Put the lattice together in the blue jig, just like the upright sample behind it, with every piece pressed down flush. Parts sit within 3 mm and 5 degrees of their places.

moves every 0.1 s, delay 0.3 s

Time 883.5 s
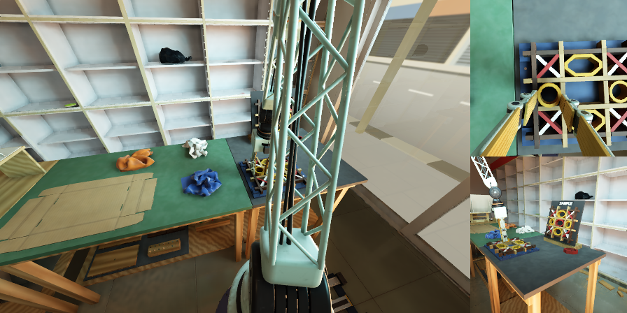C538 R536645410499599510600500508057e533457347

hold
R500501500500500500510
R500501500500500500508
hold
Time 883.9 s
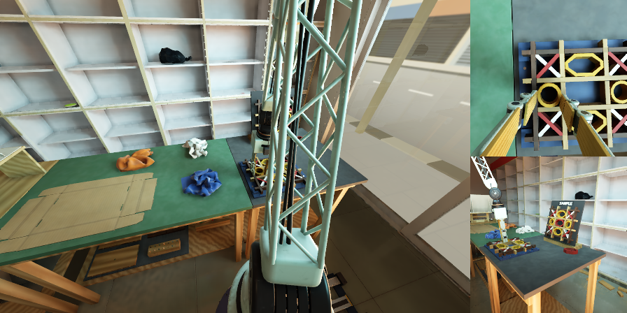C538 R536646410499599510600500508057e533457348

hold
hold
hold
R500500500499500500500
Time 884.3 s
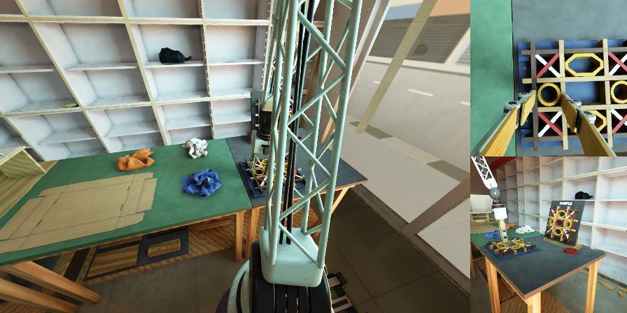C538 R536646410499599510600500508065e533457348

R500497501496500500500
R500495502493500499500
R500493502492500499500
R500495501494500499500
R500497501
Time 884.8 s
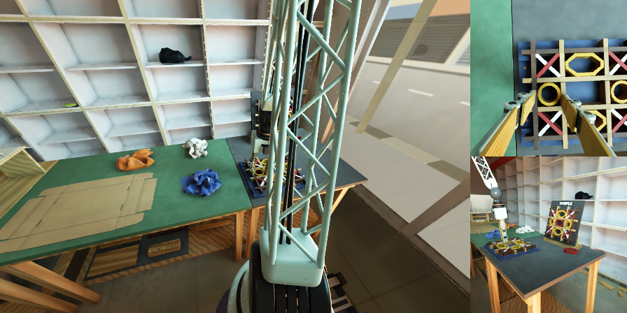C538 R536646410499600507600500508065e533458349

hold
hold
R500500500500500500479
hold
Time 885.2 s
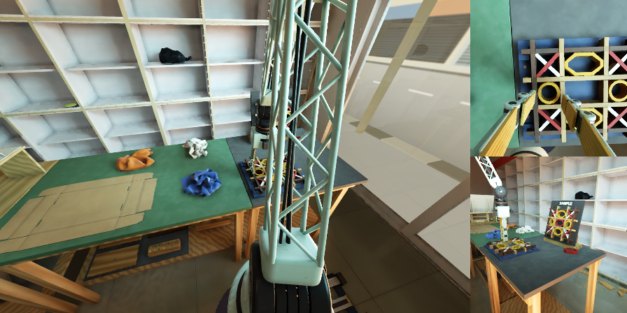C538 R536644411501600500600499508065e532458350

hold
hold
hold
hold
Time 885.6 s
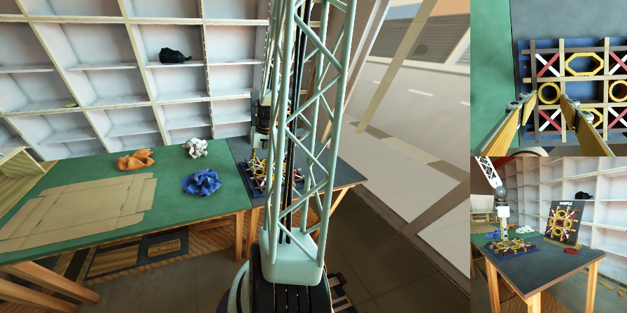C538 R536644411501600500600499508046e532458350

R500503500
R500507500
R500510500
R500508500
R500505500
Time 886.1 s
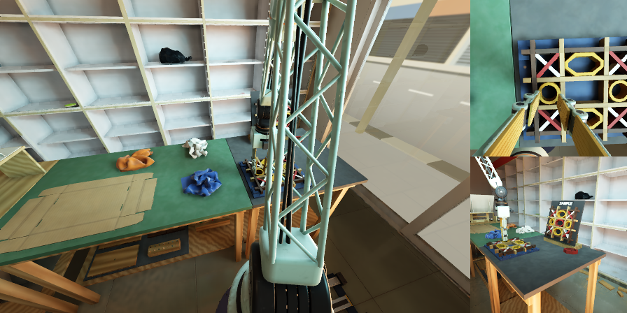C538 R536645411501600500600499508044e532459351

hold
hold
R500498500
R503492503
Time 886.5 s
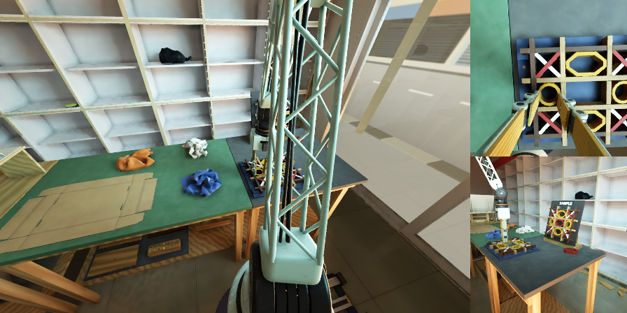C538 R536647411500600500600500508044e532460352

R512488513500497500500
R523488525500495500540
R531493535500493500540
R535497539500493500540
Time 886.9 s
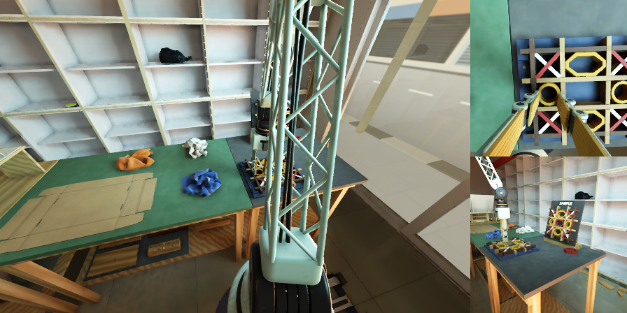C538 R537645412500600500600500508044e533459351

R537500542500492499540
R538500542501492499540
R538500543501492499536
R539501542501492499500
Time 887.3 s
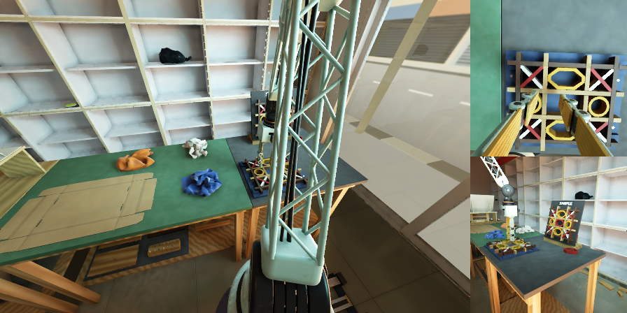C538 R552642428499600499598501520073e541464358

R537501542502491498500
R537500542502492498500
R537500543502492498500
R538501542502492499500
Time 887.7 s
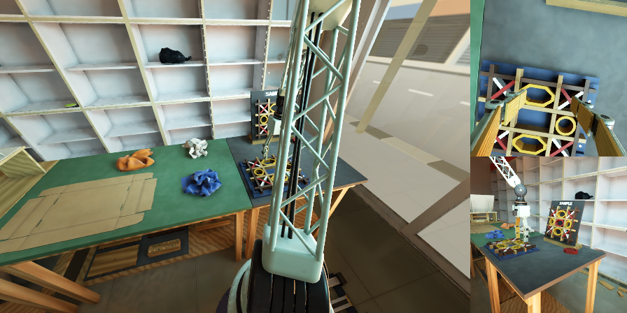C538 R565642443499600498595502530109e550471368

R538500542502492499500
R538501543502492499500
R537501543502492498500
R538501542502492498500
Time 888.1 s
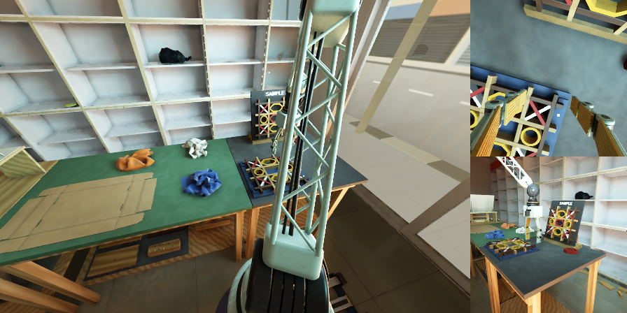C538 R580642461499600498591502541109e558481378

R538501542502491499500
R538501543502491499500
R538501543503492499500
R537501542503492498500
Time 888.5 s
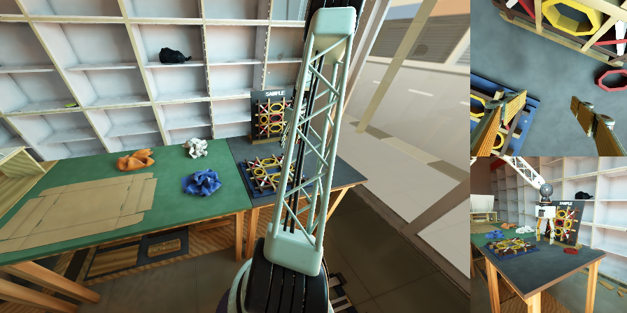C538 R598642480499600498585502553109e567493388

R536502541502492498500
R535504540502493499500
R530508535502494499500
R524510528503495499500
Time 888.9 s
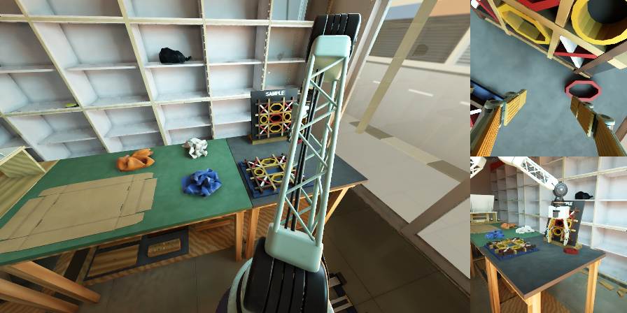C538 R611642495499600498578502562109e575508399

R514511518503497498500
R507511508
R501507503
hold
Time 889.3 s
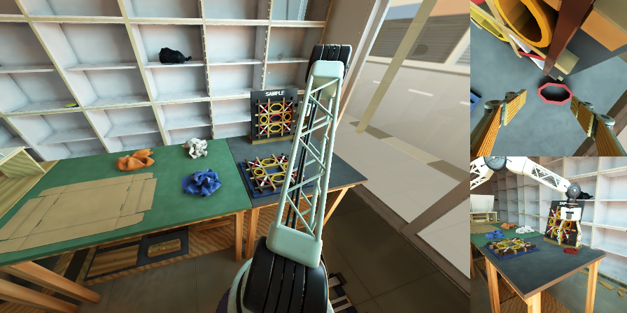C538 R623645509499600499573502569109e581523406

hold
hold
hold
R500503500500499500500
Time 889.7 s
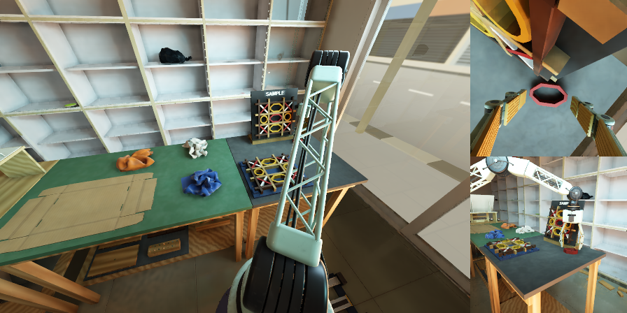C538 R624647510500600500573500569109e581523406

R500507499
R500512499
R500513500
R500511501
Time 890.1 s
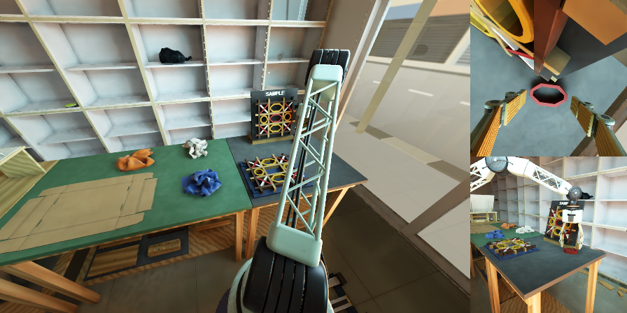C538 R624648510500600500572500569109e581523407

R500507500
hold
R500500500
hold
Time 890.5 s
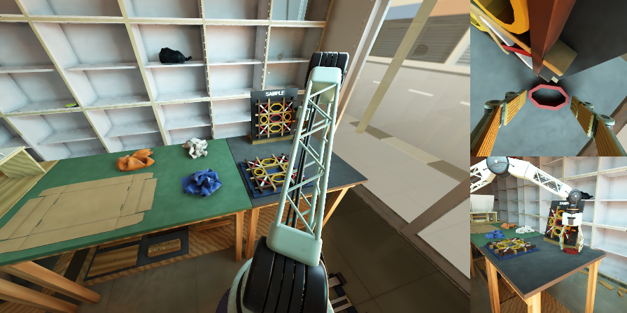C538 R624653509500600500572500569109e582525407

R500501500500500500481
hold
hold
hold
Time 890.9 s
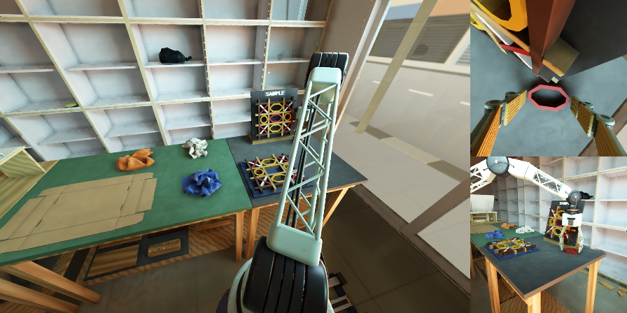C538 R624653509500600500572500569107e582525407

R500499499
R500495497
R501490495
R502483493
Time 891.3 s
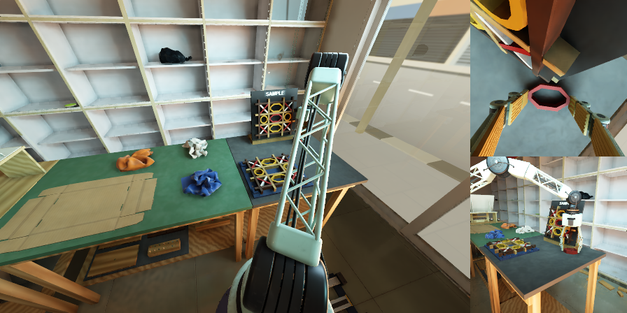C538 R624653509500600500572500569098e582525407

R501478492
R494472486500501500500
R486470479499503500500
R476477468499505500500
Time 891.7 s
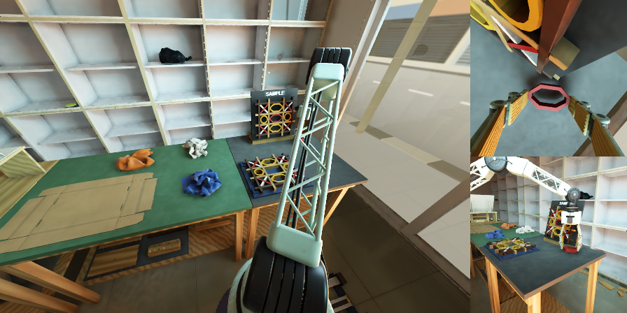C538 R624647507500600501572499569098e581520404

R470487460499507501500
R466496454499508501500
R465497453498508501500
R464499453497507501500
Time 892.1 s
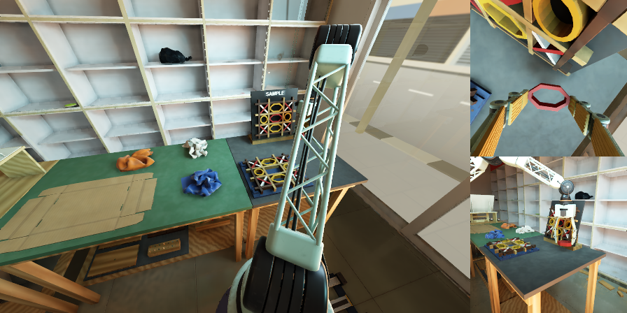C538 R616638495501600502577498564098e575502394

R464499453497507501500
R465500453497508502500
R465500453497508502500
R464500453497508502500
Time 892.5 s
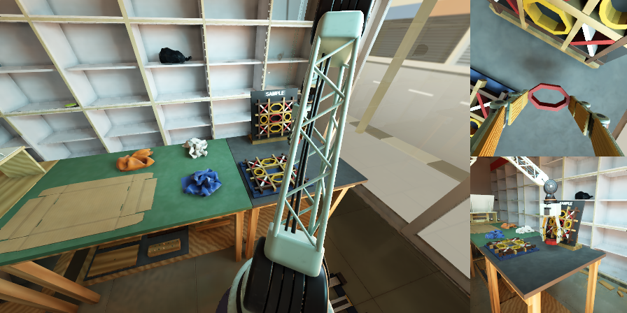C538 R601638475502600503583497555098e567486381

R464499453498507501500
R465499453498507501500
R465499453498508501500
R465500454497508502500
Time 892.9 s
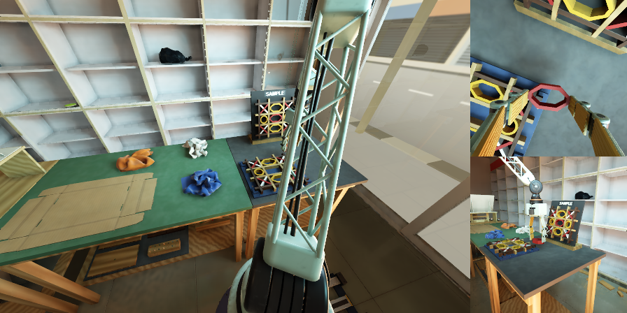C538 R585638453501600502590498544098e559474370

R465500454497507502500
R466501454498507502500
R467502456498507501500
R471505462498506501500
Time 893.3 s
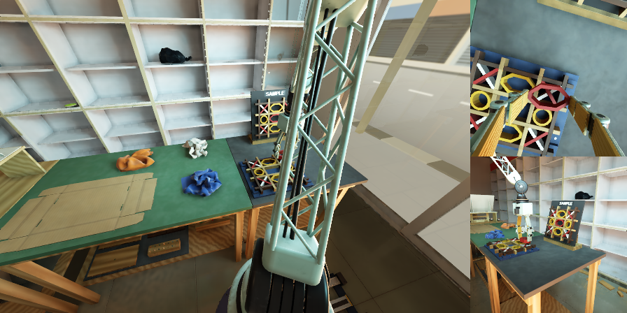C538 R570638434501600502594499534098e551465359

R476509469497505501500
R486511481498503502500
R494511492
R499507498
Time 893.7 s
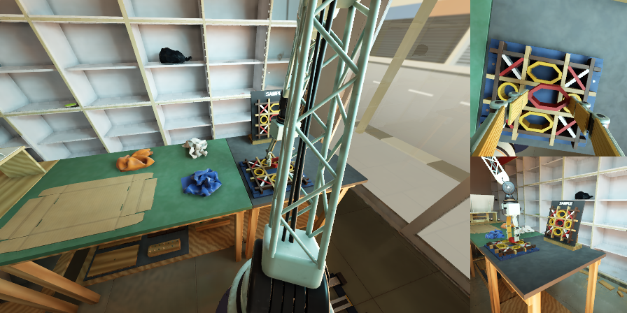C538 R560640420502600502596498527098e544460351

hold
R500500500500501500500
R500500501
hold
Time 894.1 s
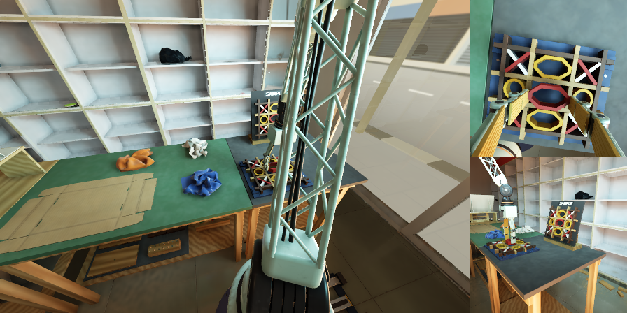C538 R559643418500600500597500526098e545461352

hold
R500501500500499500500
R499503500
R499506500
R500508500
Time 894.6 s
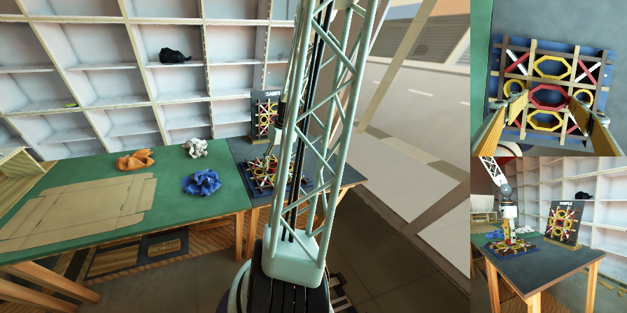C538 R559643418500600500597500525098e545461352

R500507499
R500506499
R500506500
R500508500
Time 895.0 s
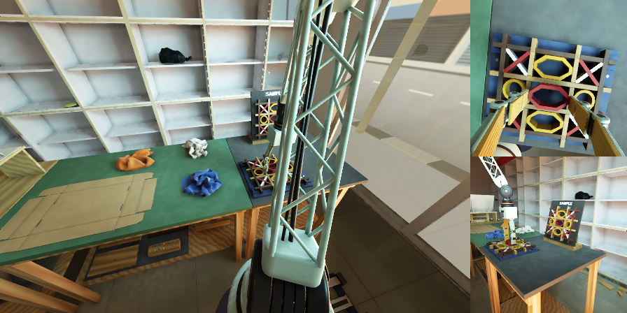C538 R559645418500600500597500526098e545462355

R500505500
R500502500
hold
hold
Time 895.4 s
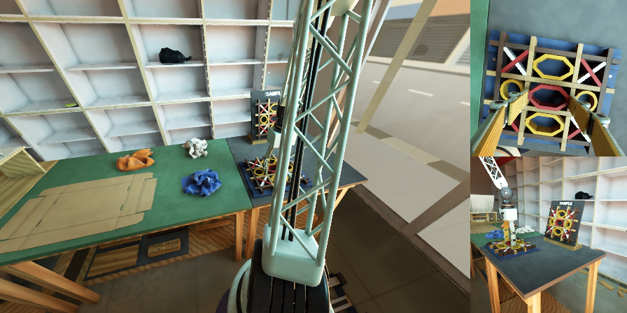C538 R558648417500600500597500526098e545463356

R500502500500500500510
R500502500500500500507
hold
hold
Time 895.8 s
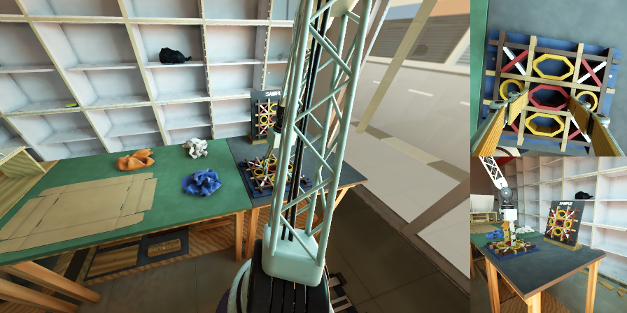C538 R559648418500600500597500526098e545463356

R500497500
R500492500
R500490500
hold
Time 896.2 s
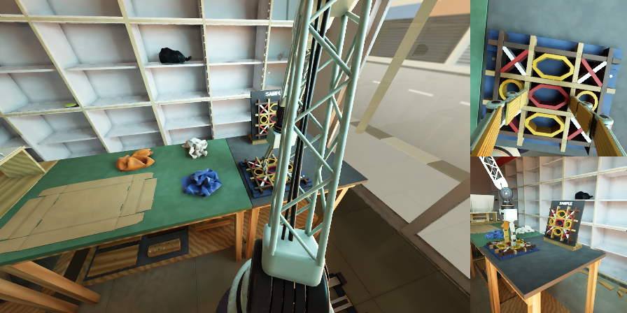C538 R559648418500600500597500526105e545463356

hold
R500501500500500500479
hold
hold
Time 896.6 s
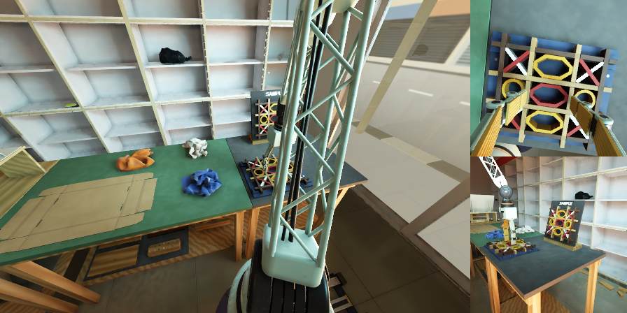C538 R559645418500600500597500526105e545462354

hold
hold
R500503500
R500505500
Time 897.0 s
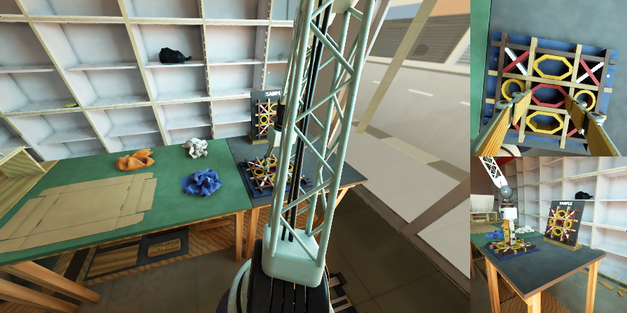C538 R559645418500600500597500526084e545462354

R500507500
R500505500
R500503500
hold
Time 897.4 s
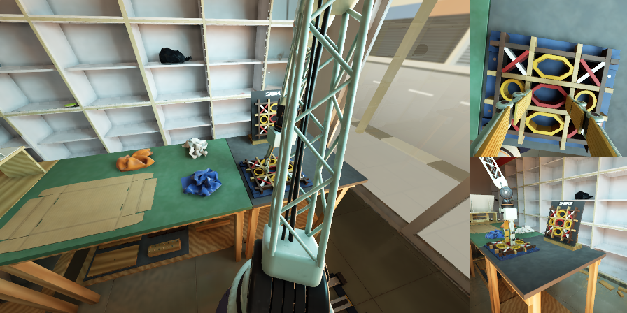C538 R559647418500600500597500526084e545463356

hold
R500496500
R500488501
R499474501
R499464503500500500540
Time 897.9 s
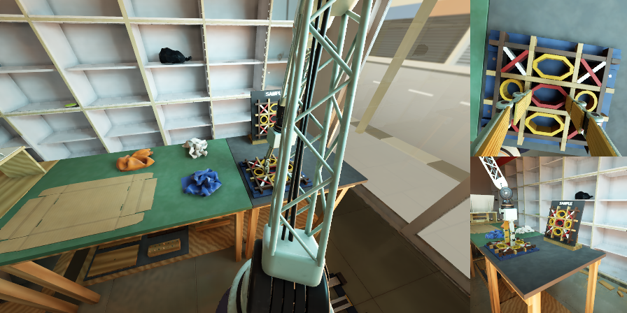C538 R559647417500600500597500526084e545463355

R498457506500500500540
R498456510499500500540
R497459511499500500540
R498464512499500500540
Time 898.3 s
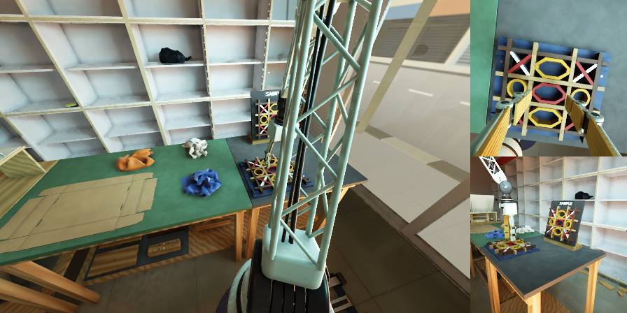C538 R558631419500600501597499526102e543457345

R498474509499500500540
R499485506499500500539
R500493503
hold
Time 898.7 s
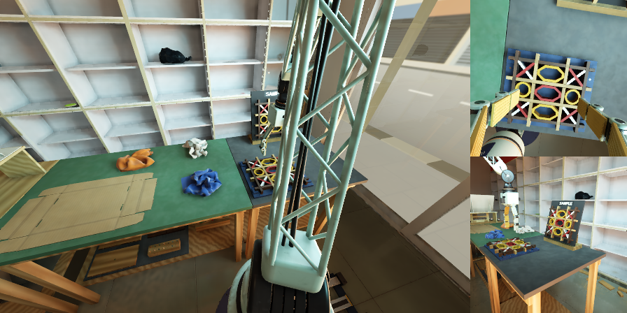C538 R557618423501600500597499526152e540453338

hold
hold
hold
hold
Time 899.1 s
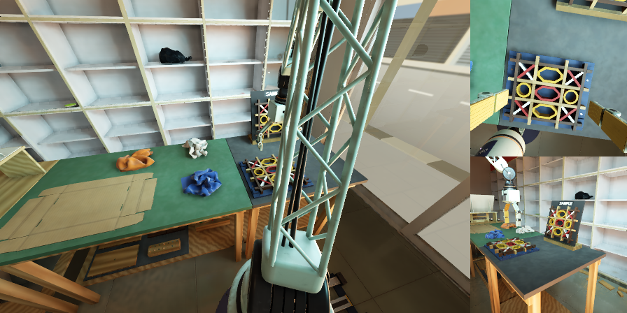C538 R557617424501600500597499526176e540453338

hold
hold
hold
hold
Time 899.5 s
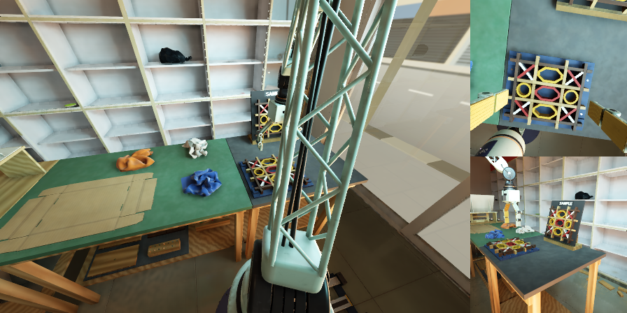C538 R557617424501600500597500526176e540453338

hold
hold
hold
hold
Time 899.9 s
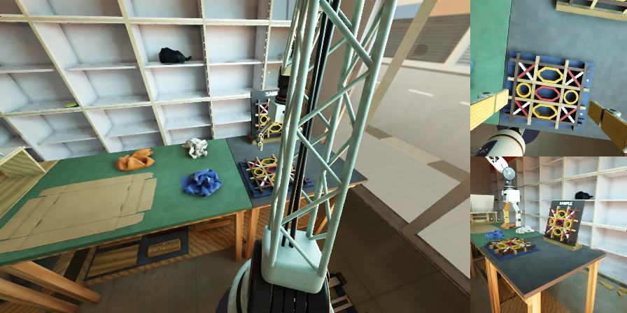C538 R557617424501600500597500526176e540453338

done
